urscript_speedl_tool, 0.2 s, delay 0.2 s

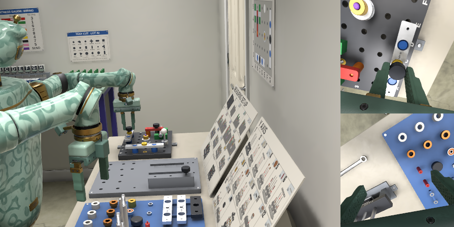R -211 432 946, 0 100 0, 30 0 95, 110. L -208 536 1742, 0 100 0, -100 0 -1, 26. Base. Camera 599, -2 27 96, 100 6 0

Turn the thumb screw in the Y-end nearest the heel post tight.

speedl(in_tool([0.000, 0.000, 0.000, 0.00, 0.00, 0.00]), a=5) # right
rq_move(0) # right
speedl(in_tool([0.000, 0.000, -0.002, 0.00, 0.00, 1.94]), a=5) # left
rq_move(255) # left
set_base([0.000, 0.000, 0.00])
